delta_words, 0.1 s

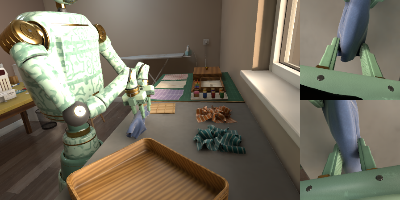R -81 381 880, 15 99 7, 95 -13 -30, 27. L -59 379 959, 1 93 -36, -95 12 29, 37. Base. Camera 454, -3 33 95, 100 8 0

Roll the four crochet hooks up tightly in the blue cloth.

R right 12 up 1 near 4 tipright 1 close 2 L right 11 up 1 near 3 tipnear 1 tipright 1 B500500500
